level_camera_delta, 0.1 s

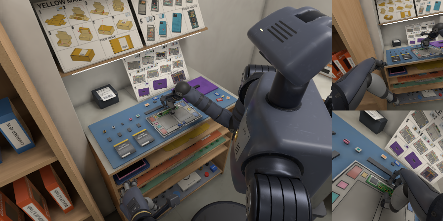R -17 798 906, -1 100 -6, -56 4 83, 13, tips 18 26 107, 19 64 106, 6 45 63, -10 43 56, -22 42 50. L -93 672 353, 16 83 53, 71 28 -64, 96, tips 15 12 123, 21 -106 124, 4 -106 125, -13 -107 122, -28 -104 102. Camera 817, -2 66 75, 100 4 0

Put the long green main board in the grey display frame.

R499489501500500500501t500500500i499503502m500500500r500500500l500500500 L500500501500500500500
